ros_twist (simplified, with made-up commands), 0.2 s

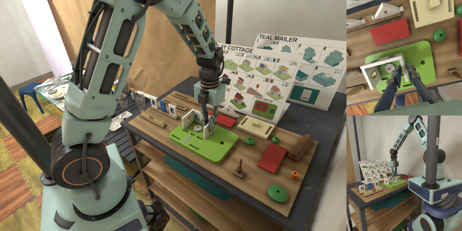R 461 137 82, 0 1 -100, 37 -93 -1, 20. Base. Camera 113 -353 598, 30 74 -61, 89 -45 -11

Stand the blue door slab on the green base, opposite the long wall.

twist: {linear: {x: 0.001, y: 0.000, z: 0.040}, angular: {x: 0.00, y: 0.00, z: 0.00}}
gripper: {position: 0.020}
cmd_vel: {linear: {x: 0.000, y: 0.000}, angular: {z: 0.00}}
